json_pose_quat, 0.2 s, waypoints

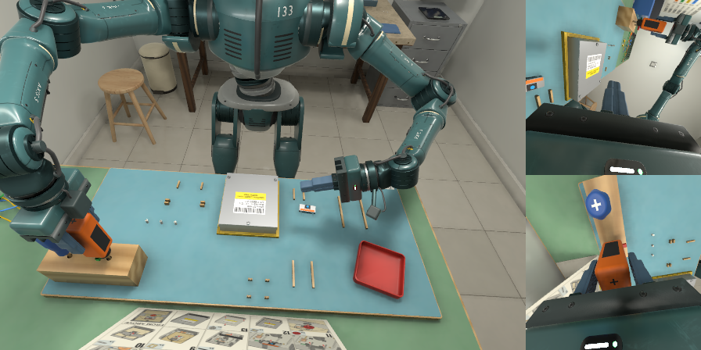R 606 -294 205, 1 0 -100, -100 -1 -1, 52. L 443 132 171, 1 -94 -33, -1 -33 94, 0. Base. Camera 827 26 662, -64 1 -77, -4 100 4
{"right": {"position": [0.606, -0.294, 0.205], "rotation": [0.004, -0.710, 0.704, -0.001], "gripper": 0.052}, "left": {"position": [0.443, 0.132, 0.171], "rotation": [0.578, 0.816, -0.002, 0.005], "gripper": 0.000}, "base": [0.000, 0.000, 0.000]}

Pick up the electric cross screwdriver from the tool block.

{"right": {"position": [0.606, -0.294, 0.187], "rotation": [0.004, -0.707, 0.707, -0.001]}, "left": {"position": [0.444, 0.132, 0.170], "rotation": [0.576, 0.818, -0.001, 0.005]}}
